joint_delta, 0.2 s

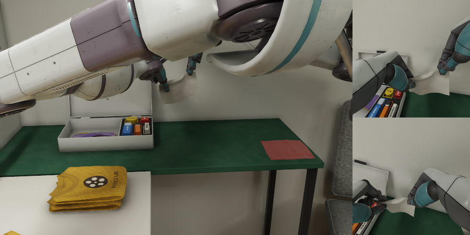R joints 72 38 -58 118 22 -92 91, 730 -82 256, 26 23 -94, 89 -44 14, 0, tips 21 49 154, 25 67 156, 9 54 85. L joints 78 46 -78 112 15 -44 101, 752 15 201, 28 -56 -78, -95 -8 -29, 0, tips 21 -46 154, 25 -65 155, 9 -56 78. Torso joints 516. Base. Camera -345 500 519, 84 -41 -35, -44 -90 -1

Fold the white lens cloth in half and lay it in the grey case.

R492508497500502529486500t501507498i500493498m500500501 L561509450479591546410500t501489497i502511496m500500501 B500500500
